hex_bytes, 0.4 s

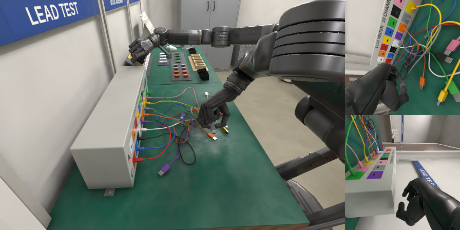R -196 259 814, -79 52 -32, 13 -37 -92, 6, tips 17 31 106, 18 62 108, 6 43 74, -10 40 66, -21 39 59. L 124 374 459, 0 89 -46, 100 1 2, 4, tips 18 -33 107, 18 -59 108, 7 -45 64, -10 -42 57, -22 -41 52. Base. Camera 431, -1 56 83, 100 2 0

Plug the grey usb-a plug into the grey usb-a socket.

800800800800800800EFB80080080080080080080080080080080080080080080075F6BD64C99176EAF5FFF8097F27E980380F7F28008007EB8027F47F27F97FD7F0800800800
